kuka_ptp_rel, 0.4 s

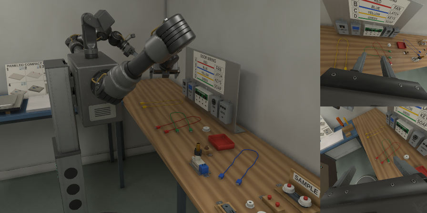R joints 148 45 -128 144 -14 4 -54, 376 -82 1210, 22 76 -61, 95 -31 -5, 110. L joints 36 100 -3 137 -57 11 -52, 431 399 1203, 69 -36 -63, -38 -92 12, 42. Torso joints 743. Base. Camera -172 -1363 1568, 36 87 -35, 92 -39 -2

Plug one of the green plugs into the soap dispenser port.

R: PTP_REL {A1 -0.50, A2 -0.95, A3 0.16, A4 -0.50, A5 0.22, A6 -0.28, A7 0.19}
L: PTP_REL {A1 11.85, A2 1.74, A3 -31.50, A4 -4.47, A5 19.74, A6 2.65, A7 -14.72}
